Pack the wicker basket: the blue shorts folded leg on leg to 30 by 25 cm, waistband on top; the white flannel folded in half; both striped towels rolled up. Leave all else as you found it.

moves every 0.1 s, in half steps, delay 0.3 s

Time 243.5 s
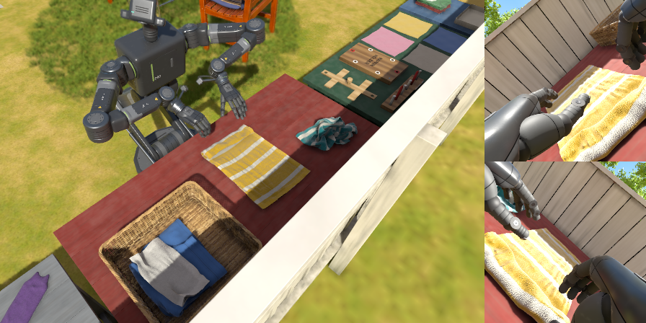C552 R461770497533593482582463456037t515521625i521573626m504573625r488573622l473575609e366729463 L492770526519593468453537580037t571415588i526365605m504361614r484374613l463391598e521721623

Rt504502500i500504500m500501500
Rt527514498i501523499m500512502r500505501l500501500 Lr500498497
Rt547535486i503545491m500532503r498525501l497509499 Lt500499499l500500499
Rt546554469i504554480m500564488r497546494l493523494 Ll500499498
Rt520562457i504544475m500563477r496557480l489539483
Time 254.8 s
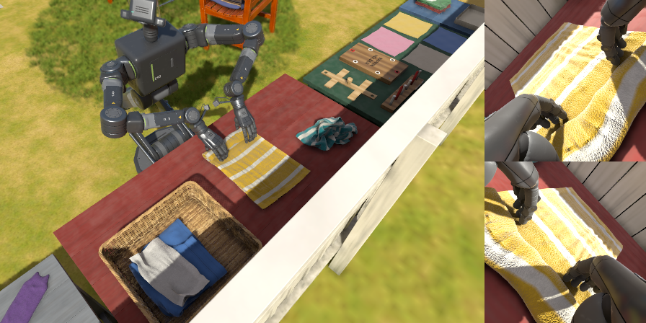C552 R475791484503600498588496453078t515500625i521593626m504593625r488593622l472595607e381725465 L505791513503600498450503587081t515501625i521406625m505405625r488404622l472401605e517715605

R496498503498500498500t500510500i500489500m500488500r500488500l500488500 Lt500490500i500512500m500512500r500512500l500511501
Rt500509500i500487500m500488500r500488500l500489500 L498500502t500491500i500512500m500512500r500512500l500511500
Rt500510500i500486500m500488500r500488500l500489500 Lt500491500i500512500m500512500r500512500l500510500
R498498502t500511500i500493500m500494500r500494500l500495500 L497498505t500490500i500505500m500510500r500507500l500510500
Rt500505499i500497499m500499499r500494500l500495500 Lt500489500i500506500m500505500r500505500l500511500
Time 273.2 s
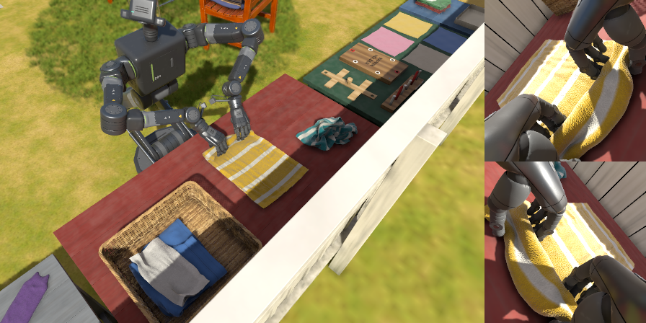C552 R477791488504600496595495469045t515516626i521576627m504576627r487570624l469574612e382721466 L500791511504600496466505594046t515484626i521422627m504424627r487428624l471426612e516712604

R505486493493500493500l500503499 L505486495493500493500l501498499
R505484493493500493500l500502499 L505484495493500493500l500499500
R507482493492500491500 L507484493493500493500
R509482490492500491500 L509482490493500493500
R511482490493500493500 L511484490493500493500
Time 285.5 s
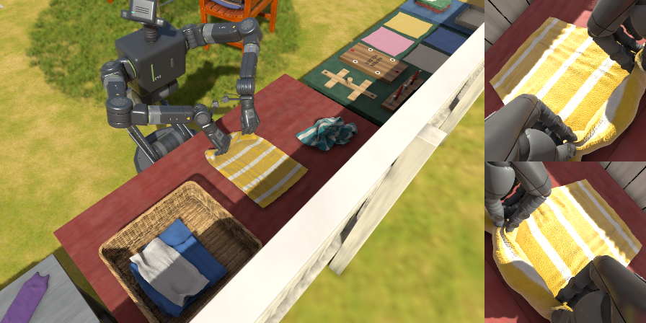C552 R479782482482597517589523461003t516534626i522551626m502552625r487547622l472549610e389715469 L507782508483597517458478588000t515459624i522446627m504457622r488453622l472451610e513707597

R484498515 L484498515e499490504 B510500500
R481498517 L481498517e497484509 B511500500
R479498520 L479498520e499488508 B512500500
R478496524 L476496524 B514500500
R476500524 L476498526 B515500500
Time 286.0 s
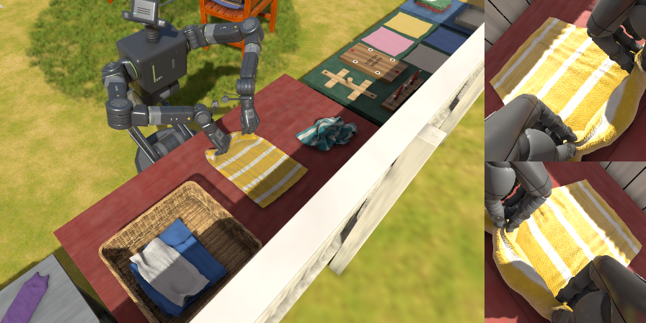C552 R480782482483597517589523461003t516534626i522551626m502552625r487547622l472549610e390714466 L507782508483597516458478588000t515459624i522446627m504457622r488453622l472451610e515706597

R476498524e486488498 L476498524 B516500500
R474498525 L474498525 B517500500
R472496529 L472498527 B518500501
R470498529 L472498529 B517500501
R472498527 L474500527 B517500500
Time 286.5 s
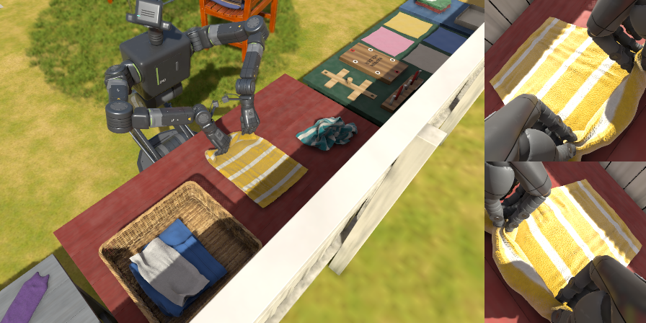C552 R479782482483597517589523461003t516534626i522551626m502552625r487547622l472549610e392712459 L507782508483597517458478588000t515459624i522446627m504457622r488453622l472451610e522702594

R472498527 L472498527 B517500500
R474498527 L472498525e498486511 B516500500
R476500524 L476498524 B515500500
R477498522 L477496522 B514500500
R479496522 L479496522 B513500500
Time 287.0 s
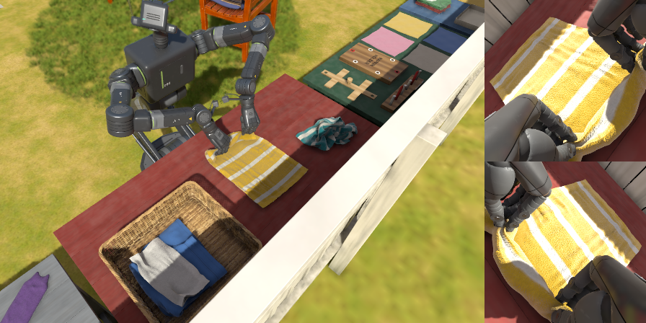C552 R479782482483597517589522461003t516534626i522551626m502552625r487547622l472549610e394711453 L507782508483597516458478588000t515459624i522446627m504457622r488453622l472451610e527701593

R483498519 L481500519 B511500500
R485496517 L483498517 B510500500
R486498513 L486498513 B508500500
R489498510 L489498510 B506500500
R491498508 L493498507 B504500500
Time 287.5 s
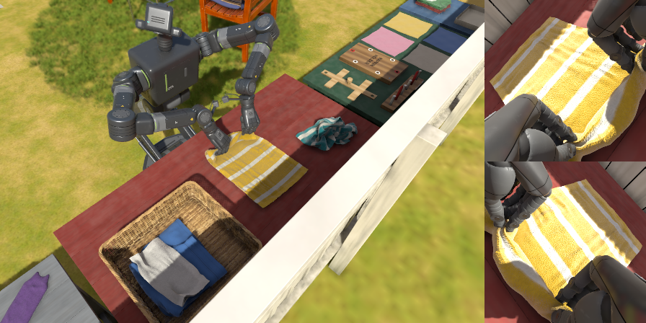C552 R479782482483597517589523461003t516534626i522551626m502552625r487547622l472549610e397711447 L507782508483597517458478588000t515459624i522446627m504457622r488453622l472451610e533699590

hold
hold
hold
R504498497503500504500 L504498497503500504500
R509500490508500509500 L509500492507500507500
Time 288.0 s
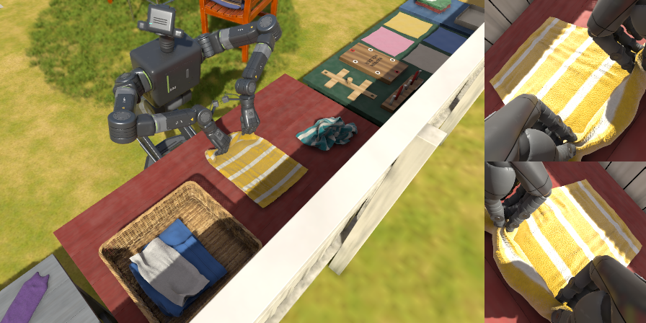C552 R479782482483597517589523461003t516534626i522551626m502552625r487547622l472549610e398711446 L507782508483597517458478588000t515459624i522446627m504457622r488453622l472451610e534698589

R517500483514500514500 L518500485514500514500
R521502478519500519500 L521502480519500519500
R524502476522500523500 L524502476522500523500
R524504476522500525500m503489495 L524504476524500524500
R526506475524500524500 L524506476524500524500
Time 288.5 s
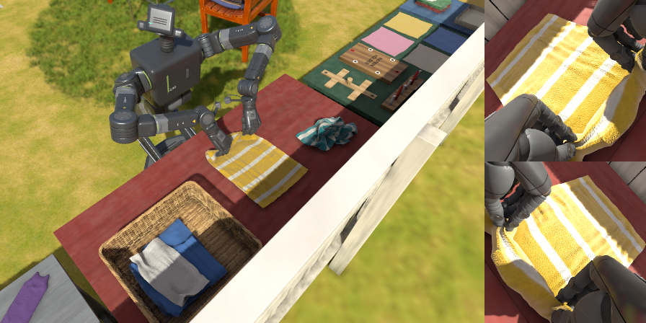C552 R481782480477595523588531463003t516534626i522551626m502552625r487547622l472549610e401712446 L509782506477595522460470586000t515459624i522446627m504457622r488453622l472451610e535701586

R525510478524500522500 L524510476524500524500
R523516478522500523500 L523516478522500523500
R519518481520500521500 L519520481522500521500
R516518485517500517500 L514518486517500517500e488536453
R511514490512500512500e535518512 L511514490512500512500e488524464
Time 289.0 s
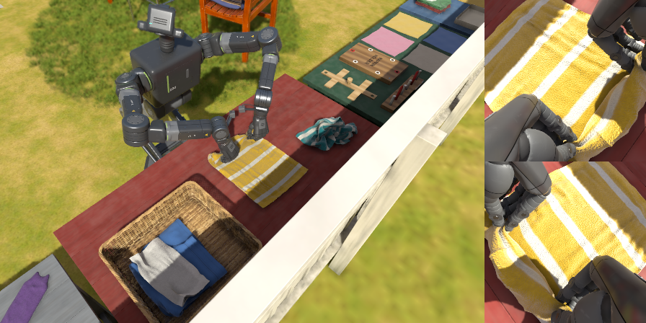C552 R486783475460583538580552470003t516533626i522551626m502551625r487547622l472549610e409717448 L514783501461584538467448579000t515459624i522446627m504457622r488453622l472451610e535709578

R503508495507500507500 L505506495505500507500
hold
R498498502 L498498502
hold
hold
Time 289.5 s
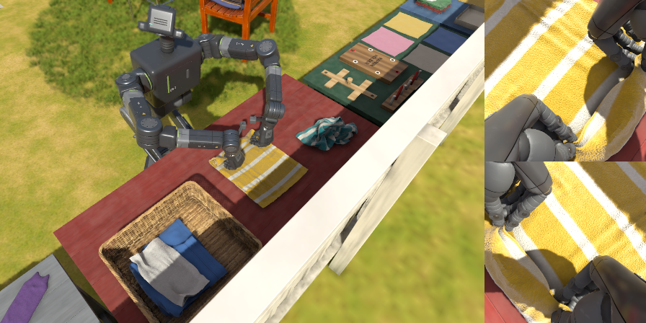C552 R490787472450572548573565478003t516533626i522551626m502551625r487547622l472549610e418722451 L517787498450572548475435572000t515459624i522446627m504457622r488453622l472451610e533716569

hold
R502492500498500498500t504541481 L502494500500500498500t505468484
R503486495495500497500t502528488i498489495m502498497r499507501l498507501 L504486497497500494500t503480491i498515494m500494501r499493501l499494501
R507476493490500491500t500504496i499510500m500515500r499519501l498516502 L507476493490500489500t501504499i499494499m498478505r499481501l497482501
R509470490487500486500t499485499i499522501m500526501r500526500l500528500 L509470490486500486500t500524501i500479499m499469504r499472500l499475500
R507466495483500481500t500480499i500524499m501521500r501519499l502522499 L509468492481500481500t500529501i498479499m500471503r500478499l501477499
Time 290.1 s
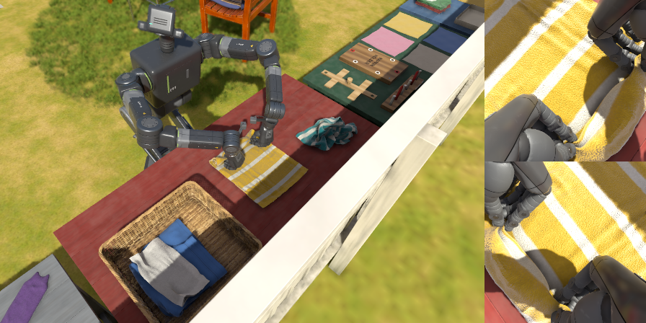C552 R490787472450572548573565477003t516533626i522551626m502551625r487547622l472549610e418723451 L518787498450572548475435572000t515459624i522446627m504457622r488453622l472451610e533716569

R505468495478500477500t500480500i500520498m502514499r502509499l502511499 L505468495478500477500i498481498m501483499r501489499l502486499
R500472500476500476500t500492500i500508499m501504500r501507499l501506499 L500470500476500476500t500508500i498493499m501494499r501495499l502493499
R496474503476500476500m500501500 L497472505476500476500
R491476508476500476500t500501500i500499500e465464496 L493476507476500476500i500501500e500458535
R491476508476500476500t500501500i500499500e467466497 L491476510476500476500t500499500
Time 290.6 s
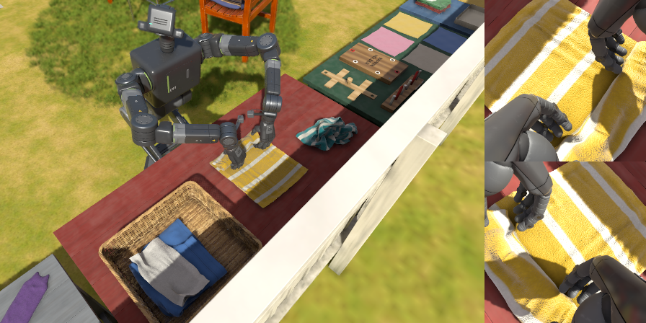C552 R492781470460583539580553471045t515517624i521577625m504577625r487573622l472577610e414717450 L520781496460583539468447579045t515484624i521424626m504423626r487424622l472423610e533710574

R489480510476500476500 L489480510478500477500
R490484512478500477500 L490484512478500477500
R488490512478500477500 L490490512478500475500
R488492512476500476500 L488494514476500476500
R484498515476500476500 L483498517476500476500
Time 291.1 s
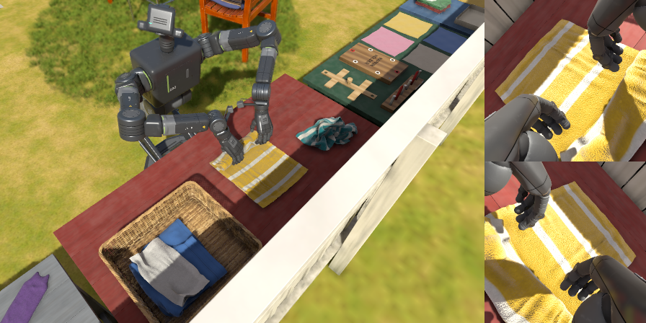C552 R492776470478595521588529462048t515516624i521578625m504578625r488578621l472581610e405710448 L519776496478595521459471587047t515484624i521422625m504422625r487422621l473420609e533700582

R481498519476500476500 L481498517476500478500e511508527
R477500522476500478500 L479500520476500476500
R476502524476500478500e488504498 L477502522476500476500
R476504524478500477500e491510497 L476502524478500475500
R476504524480500477500e493516495 L474502525478500479500
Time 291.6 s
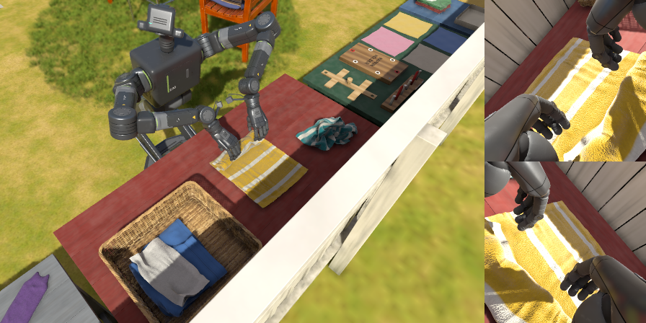C552 R489775472498600502591503459047t515516624i521578625m504578625r488579621l472581610e398708447 L517775499498600502456497590047t515484624i521422625m504422625r487422621l473420609e533695589

R479502520483500483500 L479502520483500483500
R484502515488500488500 L484502515488500488500
R491500510
R497500505
L498498502
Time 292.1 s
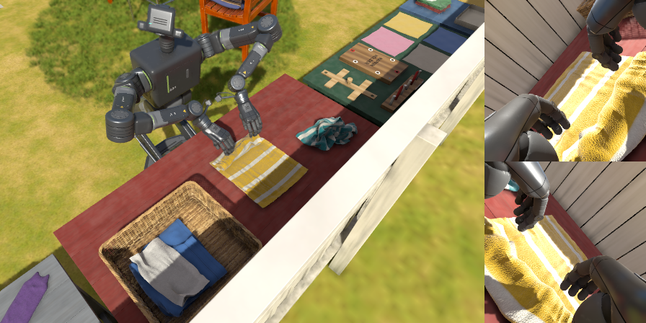C552 R484776477516598485590479461047t515516624i521578625m504578625r488579621l472581610e396710446 L512776503516598485458521588047t515484624i521422625m504422625r487422621l473420609e535701592

hold
hold
R502498500502500502500t500494500i500506500m500506500r500506500l501505500 L502498498502500502500t500506500i500494500m500494500r500494500l500494500
R505498495505500505500t500489500i500511500m500512500r500511500l500511499 L505498495505500505500t500511500i500488500m500489500r500488500l500489499
R509500490510500509500t500484500i500516500m500516500r500516500l500514497 L509500492510500509500t500516500i500484500m500485500r500484500l500487498
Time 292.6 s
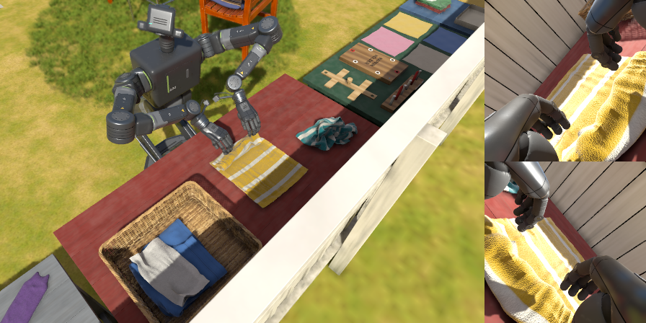C552 R484777478518597482589476461047t515516624i521578625m504578625r488579621l472581610e396711446 L511777504518597482458524588047t515484624i521422625m504422625r487422621l473420609e536702592

R510502488513500514500t500483500i500517500m500517500r500516500l500513495 L511502490512500512500t500517500i500483500m500483500r500486500l500487496
R511506490513500514500t500485499i500510500m500514500l500510495 L511506490514500514500t500515499i500487500m500486500r500487500l499489495
R509508492513500514500i500505500r500508500 L509508490513500514500m500491500
R507512495510500511500t500496500i500504500r500505500e509496503 L507512493510500511500i500497500r500495500e497492492
R505516495507500507500e508502501 L505516495507500507500
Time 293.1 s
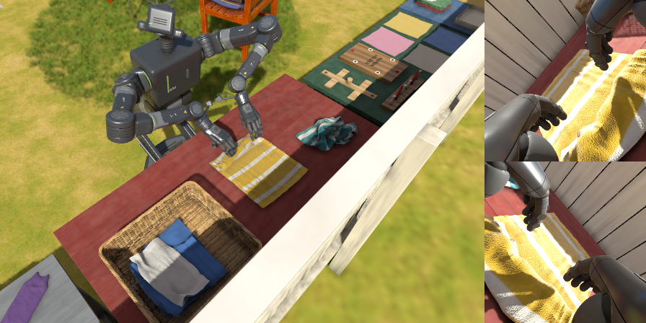C552 R486777476510599490591486460091t515494624i521600626m504600625r488599622l473597606e396710446 L513777502511599490457514589091t515506624i521400625m504401626r487401622l472402606e535700591

R504522497505500505500l499504498e510506500 L504522497505500505500
R502526498505500505500e510514498 L502526500505500505500
R502524498505500503500e508514499 L502524500503500506500
R500526500e506514497 L500524500503500504500
R500522500502500502500 L500522500
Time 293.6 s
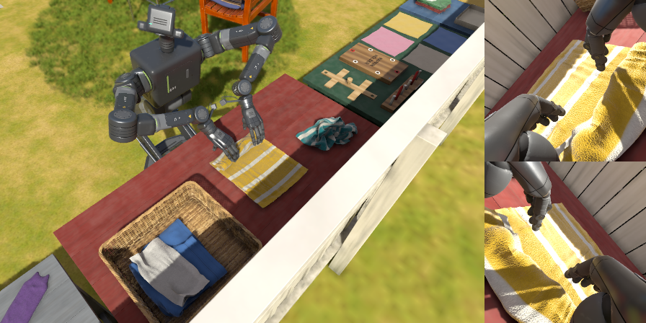C552 R487782475504600496591495459096t515490624i521602626m504603625r488604622l472600605e398710446 L514782501504600496456505590096t515509624i521397625m504397626r487397622l472400605e535700589

R498522502 L498522500502500500500
R498520502 L500522502
R498520502 L498520502502500502500
R500514500500500500500 L500516502
R498510502 L500510500
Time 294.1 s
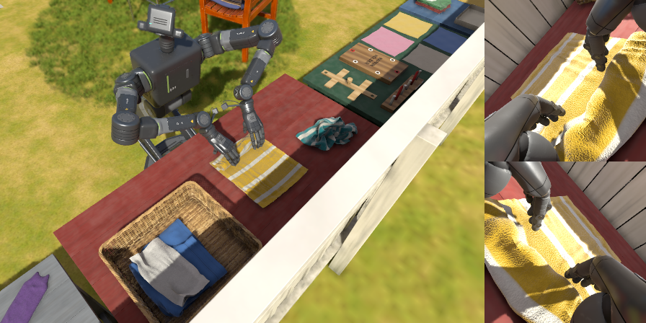C552 R487788475502600498591498459096t515490624i521602626m504603625r488604622l472601604e400714446 L515788501502600498456503590096t515509624i521397625m504397626r487397622l472400605e536704587

R498504502
hold
L498498502
hold
hold
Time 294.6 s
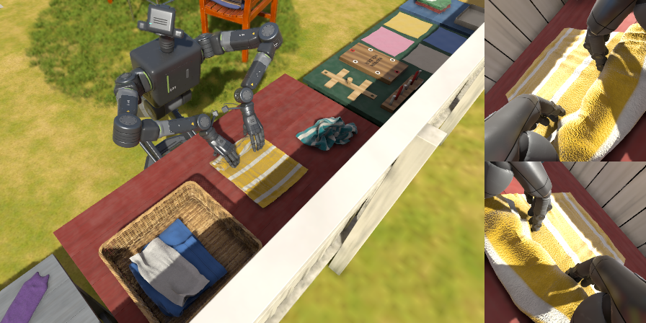C552 R487791475502600498591498459096t515490624i521602626m504603625r488604622l472601604e401715446 L515791501501600499456502590096t515509624i521397625m504397626r487397622l472400605e536706586

Rt500507501i500498500m500495500r500495500l500496502 L498498502498500500500t500492501i500504501m500504500r500505500l500505502
R498498502i500498500 L496498503498500498500
R498498502498500498500m500495500r500495500l500495502 Li500504500m500504500r500505500l500505502
R496498503497500496500t500504500m500495500r500495500l500495502 L496498503497500496500t500496500i500503500m500504500r500505500l500506502
Rm500495500r500495500l500495502 Lt500497500i500503500m500504500r500505500l500505501
R498498500497500496500t500503499i500505498m500495500r500495500l500494501 L498498502497500496500t500496500i500503500m500504500r500505500l499503500
Rt500503500i500508498m500495500r500495500 L500496502497500496500t500496500m500505500r500505500l499500499
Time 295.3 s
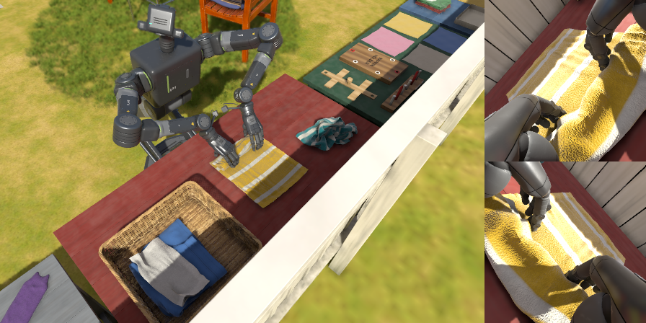C552 R487791475502600498591497459085t515497625i521596627m504598625r488599622l472595607e401715446 L514791501502600498456503590086t515502625i521401626m504401626r487402622l473409608e536706586

R498498502498500498500t500504500m500495500r500495500l500497500 L498498502t500496500i500502500m500505500r500505500l499498498
R498498502498500498500t500505500m500495500r500495500l499501499 L498498502498500498500t500496500i500503500m500505500r500505500l499497498
R498498502497500496500i500503499m500495500r500495500l499503498 L498498500496500499500t500496500m500505500r500505500
R498498502497500496500t500504500m500495500r500495500 L498498502495500497500t500496500i500502500m500505500r500505500l500503499
Rt500504500m500495500r500495500l499507498 Lt500496500i500502500m500505500r500505500l500505500
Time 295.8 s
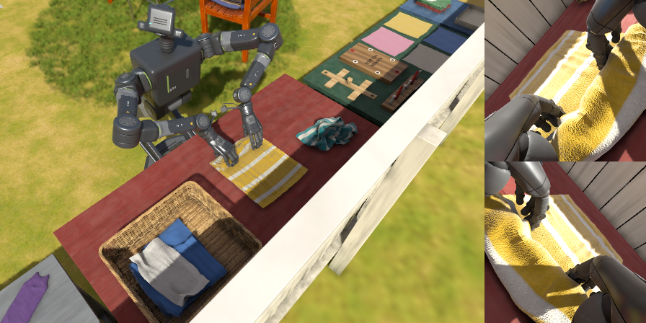C552 R487791475504600496591494459079t515502625i521601626m504590625r488591622l474583611e400716445 L514791501504600496456505590074t515496625i521406626m504408625r487410622l473416611e537707586

R498498502498500498500t500504500m500495500r500495500l499508498 Lt500496500i500502500m500505500r500505500l500506500
R498498502498500498500t500504500m500495500r500495500 L498498500498500498500i500503500m500505500r500505500l500506500
R498498502495500497500t500504500m500495500r500495500 L498498500497500496500t500496500m500505500r500505500l500506500
R498498502t500504500m500495500r500495500 L498498502497500496500i500503500m500505500r500505500l500506500
Rt500504500m500495500r500495500 L498498502497500496500t500496500m500505500r500505500l500506500
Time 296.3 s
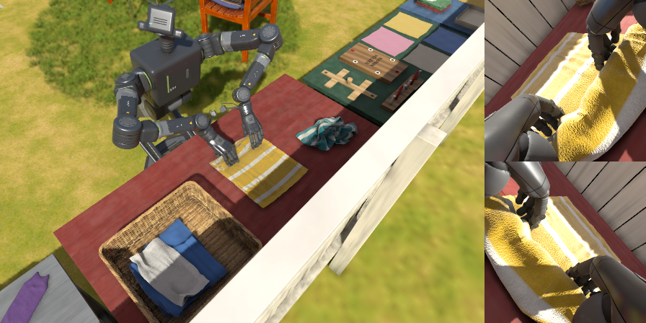C552 R487791475507600494591492459068t515509624i521603625m504582625r488582622l473588610e400717445 L514791501506600494456508590062t515490625i521410626m504416626r487418622l472421609e537708587

R498498502498500498500t500504500m500495500r500495500 Lt500496500i500502500m500505500r500505500l500505500
R498498502497500496500m500495500r500495500 L498498502498500498500t500496500i501503500m500506500r500505500l500505500
R498498502497500496500t500503500m500495500r500495500 L498498502498500498500t500495500m500506500r500505500l500505500
R498498500497500496500t500503500m500495500r500495500 L498498502497500496500t500495500i500503500m500506500r500505500l500505500
Rt500503500m500495500r500495500 L498498500497500496500t500495500i500503500m500506500r500505500l500505500
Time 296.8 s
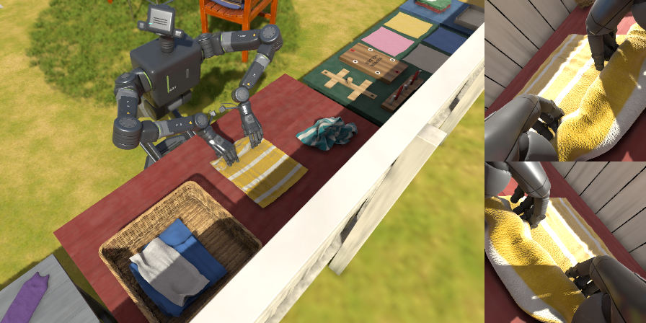C552 R487791475508599492591489460060t515514624i521603625m504575625r488575622l472590609e400717445 L514791501508599492457511589053t515486625i520413626m504423626r487425622l472430609e537709587

R498498500498500498500t500503500m500495500r500495500 L498498500495500497500t500495500i500504500m500506500r500505500l500505500
R498498500498500498500t500503500m500495500r500495500 Lt500494500m500506500r500505500l500505500
R498498502497500496500t500503500m500494500r500495500 L498500502498500498500t500494500i500504500m500506500r500505500l500505500
R498498502497500496500t500503500m500494500r500495500 L498500502498500498500t500493500i500505500m500506500r500505500l500505500
Rt500504500m500494500r500495500 L498500502497500496500t500493499i500506499m500506499r500505500l500505500
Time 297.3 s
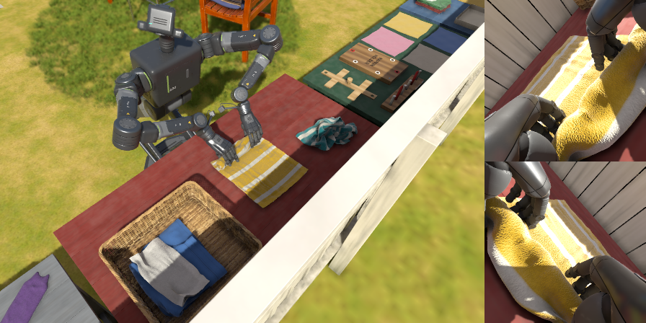C552 R486791475510599490591487460053t515518625i521603625m504567626r488567622l472590609e400718445 L514791501510599490457514589040t515480625i521418626m504433626r487433622l472438609e538710587

R498500500498500498500m500494500r500495500 L500500502497500496500t500492499i500506499m500507499r500505500l500505500
R498500500496500499500t499504500m500493499r500495500 L500500502497500496500t500493499i500506500m500507499r500506500l501505500e500498498
Rt499504500m500493499r500495500 Lm500506499r500506500l501505500
R498500502497500496500t499504500m500493499r500495500 L498498500498500498500t499494500i500504500m500507499r500506500
R498500502497500496500t499505500m500493499r500495500 L498498500498500498500i500506500m500507499r500506500
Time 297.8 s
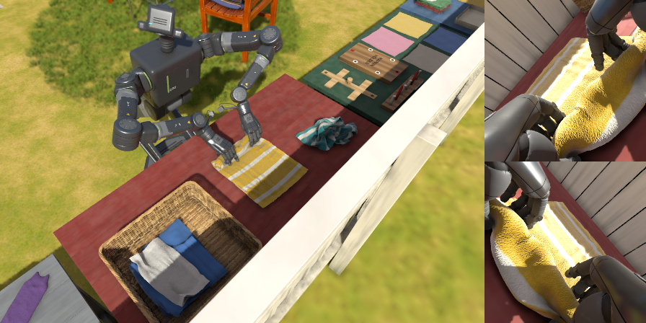C552 R486791475513598488590484460045t516521625i521603625m504559626r488559622l472590609e399719445 L514791502513598488457516589024t515473625i521427625m504441626r487442622l472446609e538711587

R498500500497500496500t500506500m500492499r500494500 L498498500497500496500t499498500m500508499r500506500l500501500
R500500500t500507499m500492498r500494500 L498500500497500496500i500505500m500503498
R500500500498500498500t500504499m501496498r499497500 L498500502498500498500i500506500r500503499
Rt501518496i500493502m501493496r500521499 Li500506500
Rt503531490i500485503m501489494l500499500 L500500502i500506500
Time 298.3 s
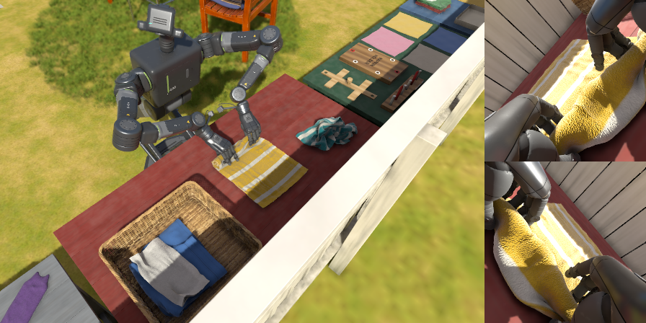C552 R486791476515598486590481461041t515523625i521603625m503553628r488551622l472590609e399720445 L514791501515598486458519589018t515472625i521434626m503445628r487451622l473451609e538711587

Rt504539484i500480503m501486492 Li500506500
Rm502485492l500498501 Li500507500
Rt502524488i500495500r500501500l500497501 Li500508499
Rt501520490i500499500m505483492r500499500 Li500509499
Rl501500500 Lt500494499
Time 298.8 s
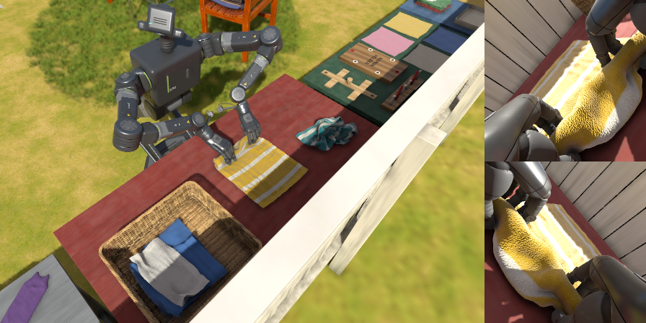C552 R487791475515598485590480461013t518541621i520582629m500555628r487571622l472589609e400720445 L514791501515598485458520588014t515472625i521441626m503444626r487452622l473451609e538711587

Rr500499500l500501500 Lt501482495i499509496m501505498
Ri500499499m504482491r500499500 Lt502468489i498516493m501509496
Rt500520489l500501500 Lt504458481i497522489m501512494
hold
R498498500502500502500i500500499r501499500 L498500502502500502500
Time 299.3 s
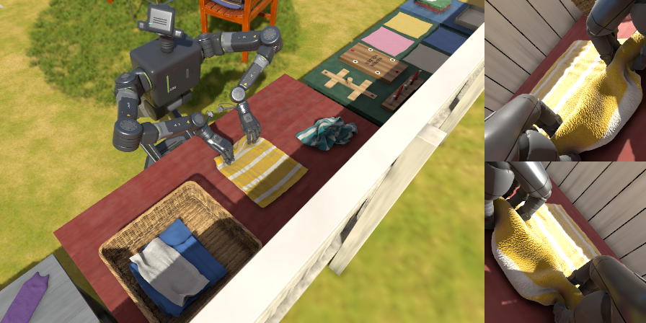C552 R486791475515598485590480461010t519542620i521580629m501556628r487571622l472588610e400720445 L514791501515598485458520588011t516471625i522446627m504445626r487452622l473451609e538711587

R500498500505500505500t501533486i500487494m505481491r501493500 L500500502505500505500i497524489
R500496498510502509500r501487500 L500498500510500509500m501512494
R502494498514502514500r501486500e505474505 L502496500514500514500t504464482
R502494498517500519500t500529485i500492497 L504496499519500519500i498525489m502513494
R504494497520500521500 L504494497520500521500e496484501
